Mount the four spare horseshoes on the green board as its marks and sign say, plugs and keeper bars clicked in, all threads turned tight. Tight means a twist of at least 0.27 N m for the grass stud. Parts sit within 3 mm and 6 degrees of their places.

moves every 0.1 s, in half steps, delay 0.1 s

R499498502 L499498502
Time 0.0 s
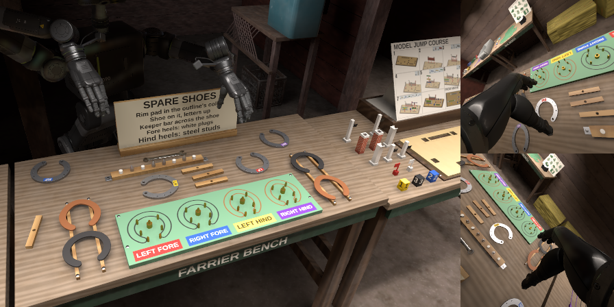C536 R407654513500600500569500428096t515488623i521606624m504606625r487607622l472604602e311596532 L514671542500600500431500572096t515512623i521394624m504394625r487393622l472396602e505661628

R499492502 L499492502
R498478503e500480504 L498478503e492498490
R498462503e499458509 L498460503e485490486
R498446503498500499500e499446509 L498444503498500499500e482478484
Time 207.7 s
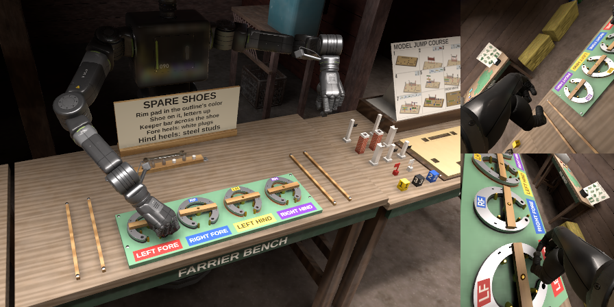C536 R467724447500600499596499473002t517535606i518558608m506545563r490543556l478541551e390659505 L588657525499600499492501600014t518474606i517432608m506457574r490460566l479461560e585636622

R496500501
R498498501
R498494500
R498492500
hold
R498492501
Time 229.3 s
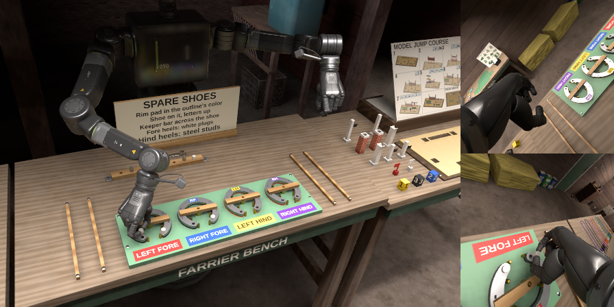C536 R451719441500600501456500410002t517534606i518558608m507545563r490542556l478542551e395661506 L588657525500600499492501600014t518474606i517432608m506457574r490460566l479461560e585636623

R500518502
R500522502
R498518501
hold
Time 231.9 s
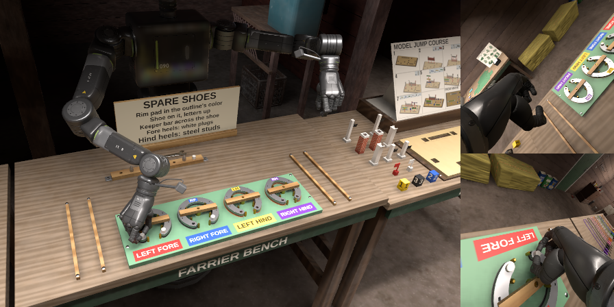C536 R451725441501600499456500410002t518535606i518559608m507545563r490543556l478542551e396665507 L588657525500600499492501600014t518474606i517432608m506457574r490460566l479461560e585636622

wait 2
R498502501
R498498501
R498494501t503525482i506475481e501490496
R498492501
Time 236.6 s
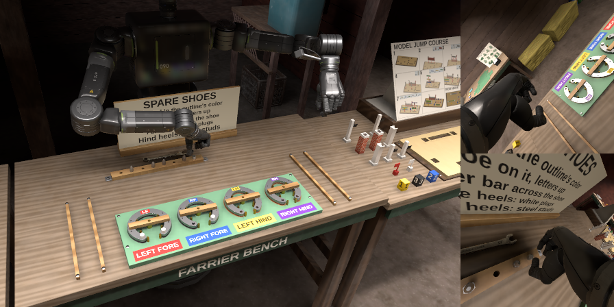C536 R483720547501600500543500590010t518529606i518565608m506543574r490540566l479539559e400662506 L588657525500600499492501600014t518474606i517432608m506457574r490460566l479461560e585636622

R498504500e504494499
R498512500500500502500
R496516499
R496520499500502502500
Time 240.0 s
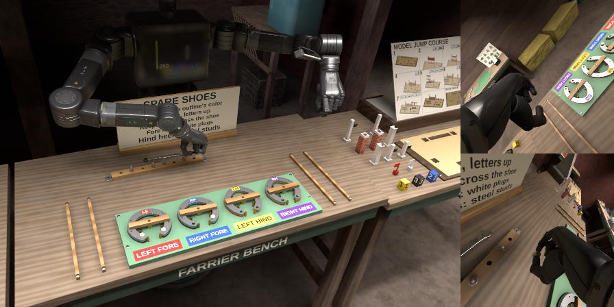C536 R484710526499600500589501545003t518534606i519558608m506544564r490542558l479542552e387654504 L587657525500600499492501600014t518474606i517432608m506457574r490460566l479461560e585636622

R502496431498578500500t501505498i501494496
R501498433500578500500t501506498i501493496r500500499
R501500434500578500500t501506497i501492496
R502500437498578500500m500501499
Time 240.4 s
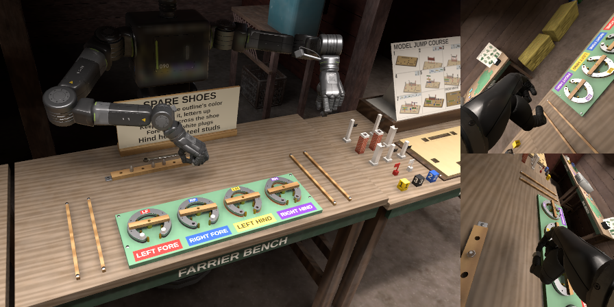C536 R484710511499600500600501493002t518534606i519558608m506544563r490543557l478542551e383655506 L588657525499600499492501600014t518474606i517432608m506457574r490460566l479461560e585636622

R502498437498578500500t500507497
R502498437498578500500e529514499
R500498436498578500500
R501498434498580500500
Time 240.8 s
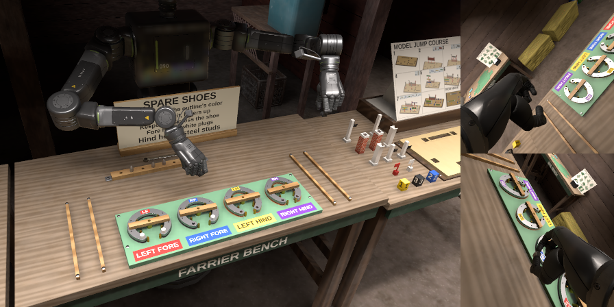C536 R485710498499600500582501442003t517534606i518558608m506545563r490543556l478542551e386659506 L588657525500600499492501600014t518474606i517432608m506457574r490460566l479461560e585636622

R503500435500578500500
R504500431500578500500
R503500427498576500500
R501502424498576500500e572502500
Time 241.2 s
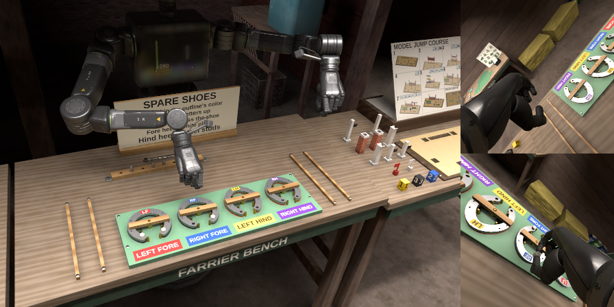C536 R486710484500600500540500408003t517534606i518558608m506545563r490543556l478542551e396662506 L588657525500600499492501600014t518474606i517432608m506457574r490460566l479461560e585636622

R500506420500576500500
R503512417500576502500
R502520420500566502500
R503524433498554500500
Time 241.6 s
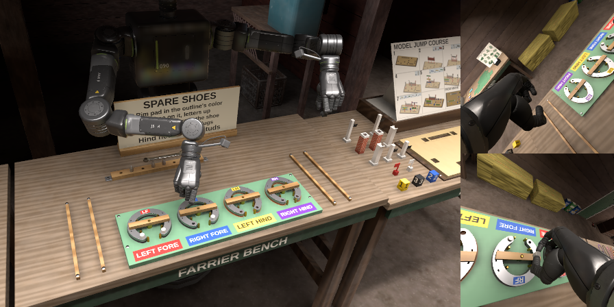C536 R487712468500600501488501401003t517534606i518558608m506545563r490543556l478542551e411663507 L588657525500600499492501600014t518474606i517432608m506457574r490460566l479461560e585636622

R498530454498540500500
R498532475498528500500
R496520489498516500500
R499506498498506500500t501504499i501494497l500500499
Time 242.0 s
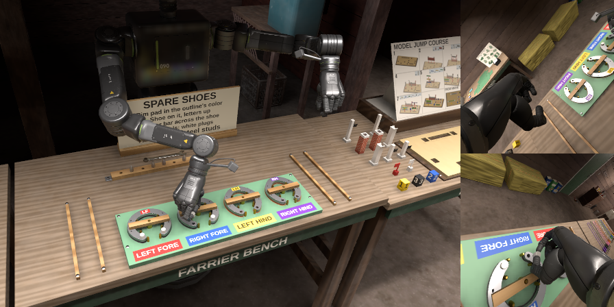C536 R487718458499600500458500409003t517534606i518558608m506545563r490543556l478542551e424664510 L588657525499600499492501600014t518474606i517432608m506457574r490460566l479461560e585636622

Rt501502500i501495498
Rm500499501r500500501l500500501
Rm500499502
R498504501t501504498i501496497
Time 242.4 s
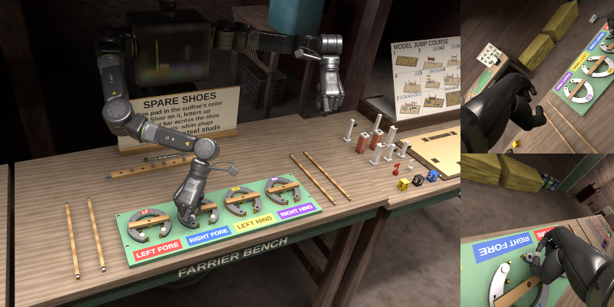C536 R487719457499600500456499410003t518533607i519558608m506545563r490543556l478542551e425664510 L588657525500600499492501600014t518474606i517432608m506457574r490460566l479461560e585636622

R500516502
R500524502500500498500l501500500
R498524501t500504499i501495497
R496516501m500500499r500500499
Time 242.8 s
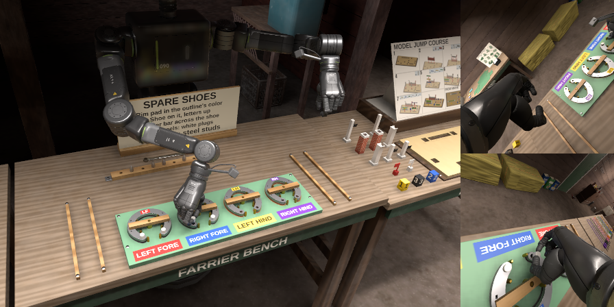C536 R488722457500600500456500410003t518534606i519558608m506544564r490543557l478542552e426665511 L588657525499600499492501600014t518474606i517432608m506457574r490460566l479461560e585636622

hold
Rl500500499
Ri500494497
Rm500501499
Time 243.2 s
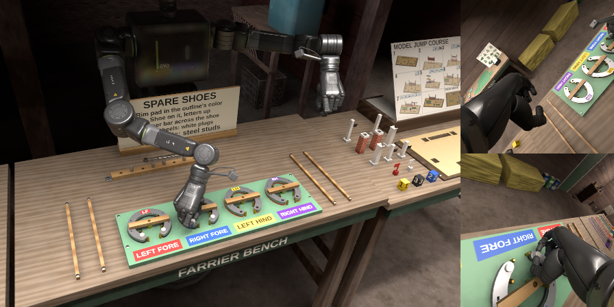C536 R488724457500600500456500410003t518534606i519558608m506544564r490543557l478542552e426666512 L588657525499600499492501600014t518474606i517432608m506457574r490460566l479461560e585636622

Rt501507498i501492496
R498500501t502513494i503488492m500500501r500500501l500500501
Rt502519490i504482488
Rt502519489i504482487r499500500
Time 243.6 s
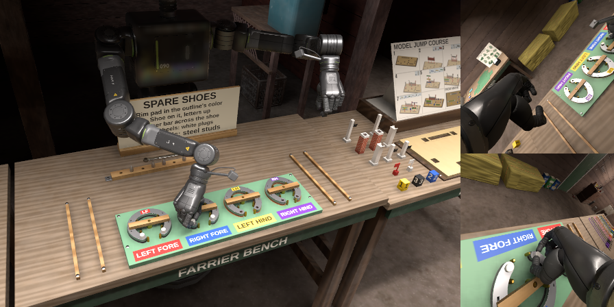C536 R488724457500600500456500410003t518534606i518558608m506545563r490543557l478542551e426666512 L588657525499600499492501600014t518474606i517432608m506457574r490460566l479461560e585636622

R498502501t503521487i505480485m500500499l501500499
R497510503t503523485i505478483r500501499
R497520503t503525483i505476481l500500499
R497528505t503525484
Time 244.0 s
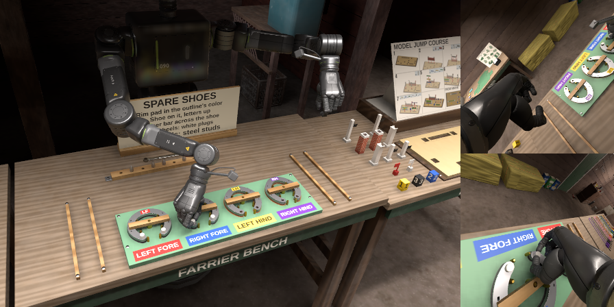C536 R488724457500600499456500410002t518534606i518558608m506545563r490543557l478542551e426666512 L588657525499600499492501600014t518474606i517432608m506457574r490460566l479461560e585636622

R495534505r500500499e505508505
R494540507t503525484i505476483
R494542507
hold
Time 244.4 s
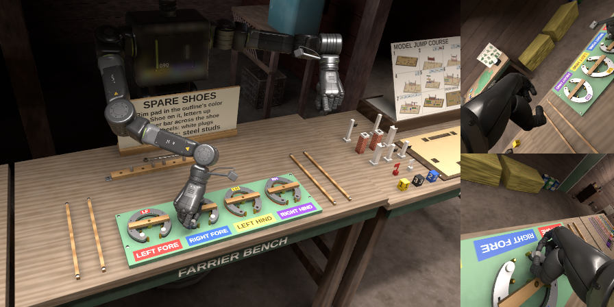C536 R488725457501600498456499410003t518534605i519559607m506545563r490543556l478542551e426666512 L587656526500600499492501600014t518474606i517432608m506457574r490460566l479461560e585636622

hold
R495530505
R495518503
R496510501
R496504501
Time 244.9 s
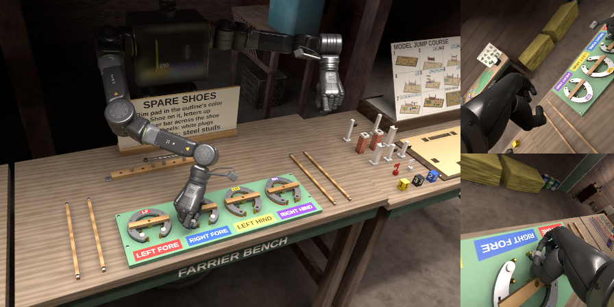C536 R488725457501600499456499410003t518535605i519559607m506545563r490543556l478542551e426666512 L587657526500600499492501600014t518474606i517432608m506457574r490460566l479461560e585636622

R496504501
R498504501
hold
hold
R498500501
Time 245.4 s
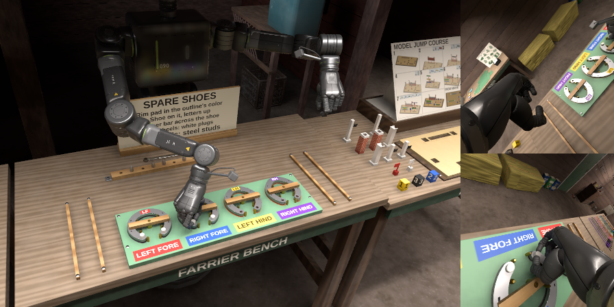C536 R488724457500600499456500410002t518534606i518558608m506545563r490543556l478542551e426666512 L588657525499600499492501600014t518474606i517432608m506457574r490460566l479461560e585636622

R498496501t504525482
R498494501
R498492501t503524483i505478483
Rt502520487i504481487m500501499r500501499l500501499
R498492501t502516490i503485490m500501498
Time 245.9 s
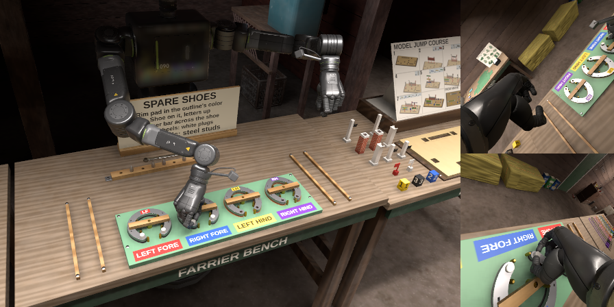C536 R488724457500600500456500410002t518534607i518558608m506545563r490543556l478542551e426666512 L588657525499600499492501600014t518474606i517432608m506457574r490460566l479461560e585636622

hold
Rt502519488i504482488m500499500l501500501
Rt502521486i504480485
R498496500t501511494i502489494m500500501
R498498500t501500500i501500500m500501500l499500499
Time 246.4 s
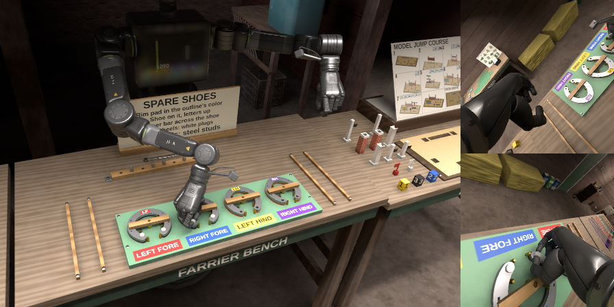C536 R488724457500600500456500410002t517534607i518558608m506545562r490544555l478542550e426666512 L588657525499600499492501600014t518474606i517432608m506457574r490460566l479461560e585636623

R498500500t500499500i500501500m500501499
Rt500498500i500502500
R496494501t500498500i500502500
R496482501t500497500i500503500m500500501r500500501l501500501
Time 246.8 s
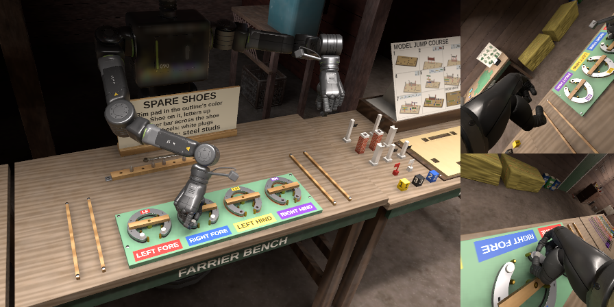C536 R488724457500600500456500410005t518533607i519559609m506546561r490544555l477542549e426666512 L588657525499600499492501600014t518474606i517432608m506457574r490460566l479461560e585636623

R495466503500496500500t500495500i499505499m500499505r500498504l502498502
R492452508500486500500t500498499m500498508r500496505l502497505
R479444522500474500500m500499506r500499504l501498504e442482476
R462446538500462500500m500500506r500499506l500499503
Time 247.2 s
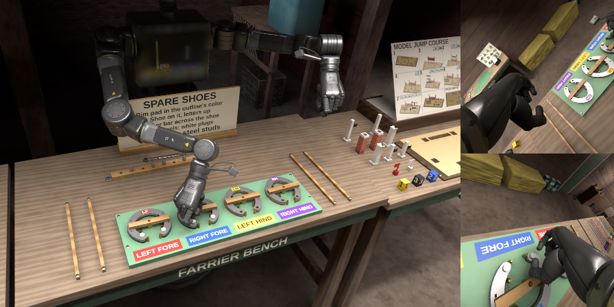C536 R488718458500600500459500409011t518528607i518564608m506544566r490542558l478540552e423664510 L588657525499600499492501600014t518474606i517432608m506457574r490460566l479461560e585636622

R444454555502448500500m500500505l500500505
R430468570502436500500m500499505r500499505
R425478577502426500500r500500502
R424490581502420500500m500500501r500500501l500500502e352482511
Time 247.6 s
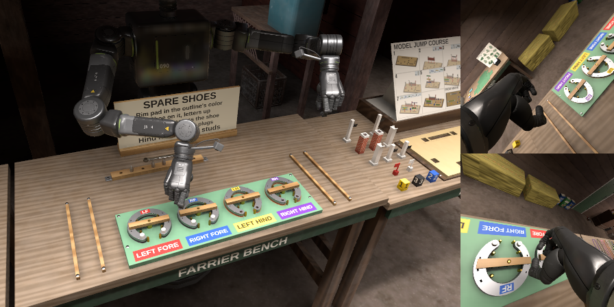C536 R478709467500600499492499400011t518529606i518565608m506544573r490541565l478539558e401662506 L588657525499600499492501600014t518474606i517432608m506457574r490460566l479461560e585636623

R429496578502418500500e358474520
R431498574502416500500e368466529
R434498571502416500500
R435500569502416499500
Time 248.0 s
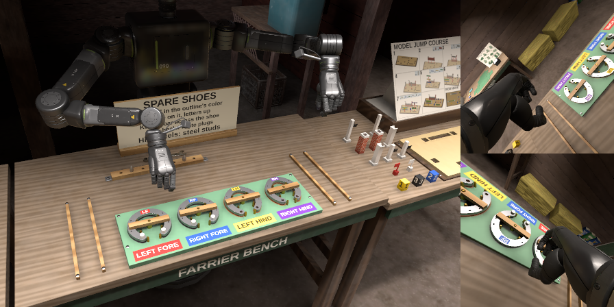C536 R464708482499600499546500411010t518529606i518565608m506544574r490541566l478539560e373658509 L588657525499600499492501600014t518474606i517432608m506457574r490460566l479461560e585636622

R435500569502416499500
R435500569502416499500
R432500570500416500500
R430502572500416498500
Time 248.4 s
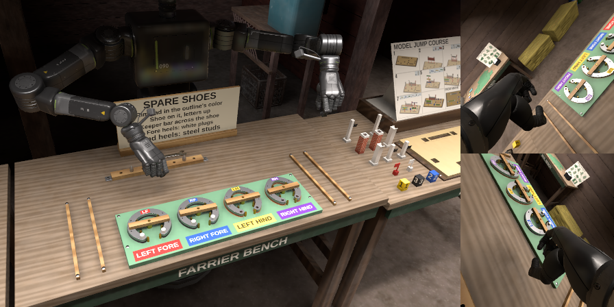C536 R451708496499600500587501450010t518529606i518565608m506544574r490541566l478539560e353650518 L587657525499600499492501600014t518474606i517432608m506457574r490460566l479461560e585636622

R427506575502418499500
R427514577502422499500
R429524574500428498500
R440538564500440500500
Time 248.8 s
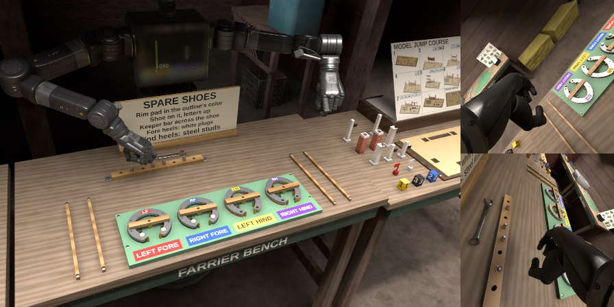C536 R437709511500600499600500504010t518529606i518565608m506544574r490541566l478539560e341643528 L587657525499600499492501600014t518474606i517432608m506457574r490460566l479461560e585636622

R454546549502452500500
R473548529502466500500
R487538511502480500500
hold
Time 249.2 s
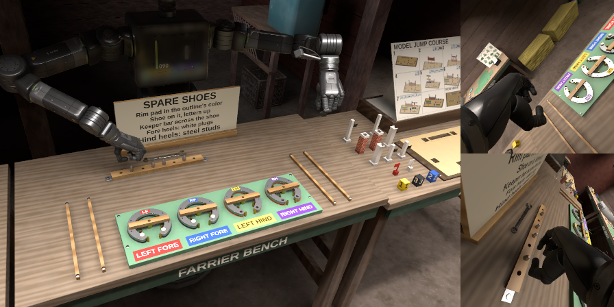C536 R428717521500600499593500538010t518529606i518565608m506544574r490541566l478539560e337643532 L587657525500600499492501600014t518474606i517432608m506457574r490460566l479461560e585636622

hold
hold
R500498502
R500500502
R500508500
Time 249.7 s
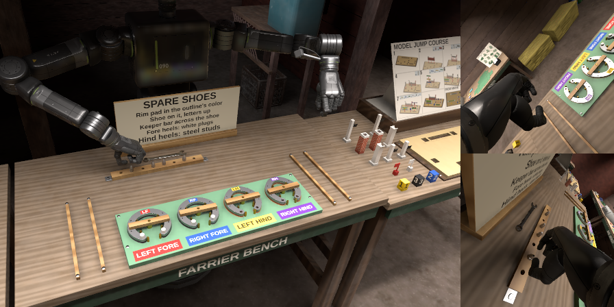C536 R427720522500600500591500541010t518529606i518565608m506544574r490541566l478539560e338644531 L587657525500600499492501600014t518474606i517432608m506457574r490460566l479461560e585636622

R498516500
R498520500
R500522500
R500524500
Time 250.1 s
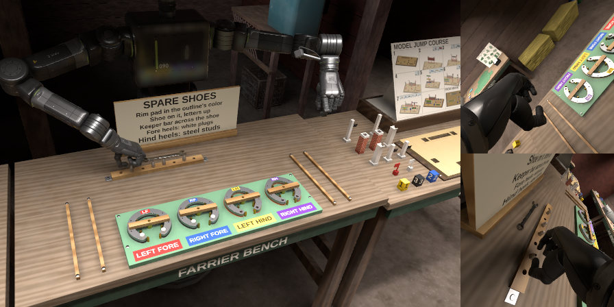C536 R427723522500600500591500541010t518529606i518565608m506544574r490541566l478539560e339645531 L587657525500600499492501600014t518474606i517432608m506457574r490460566l479461560e585636622

R500526500
R500520500
R500514500e503500495
hold
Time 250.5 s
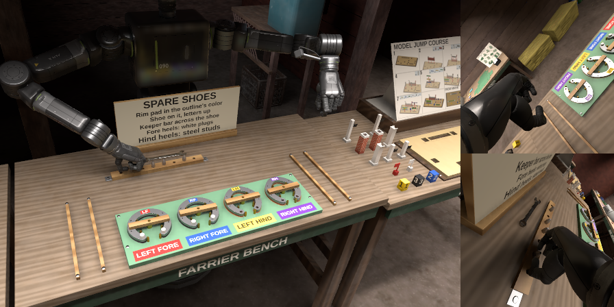C536 R427728521500600500591500541010t518529606i518565608m506544574r490541566l478539560e340648530 L587657525500600499492501600014t518474606i517432608m506457574r490460566l479461560e585636622

hold
hold
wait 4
Rt499505500i500495500
R500500500
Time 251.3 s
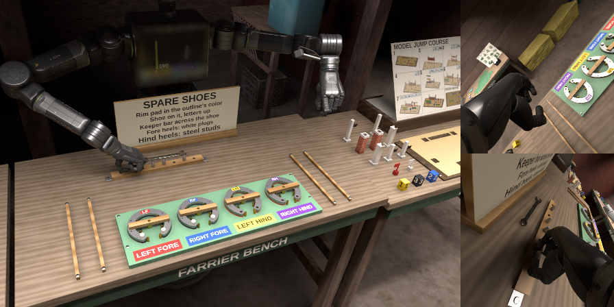C536 R427729521500600500591500541010t518529606i518565608m506544574r490541566l478539560e340647529 L587657525500600499492501600014t518474606i517432608m506457574r490460566l479461560e585636622

Rt500504500i501495500
Ri501495500
Rt500501500i500495500
Rt500499500i500498499
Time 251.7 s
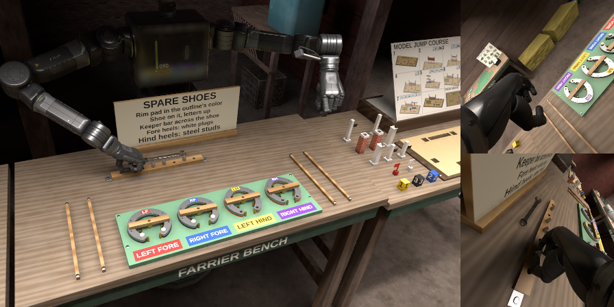C536 R427729521500600500591500541003t517533606i519559608m506544574r490541566l478539560e340647529 L587657525500600499492501600014t518474606i517432608m506457574r490460566l479461560e585636622

R500498500t501502498i501497497m500500498r500500498l501500498
Rt501506497i501494496m500500497r500500497
Rm500500497l501500497
Rt500507497i501492496m500500497r500500497
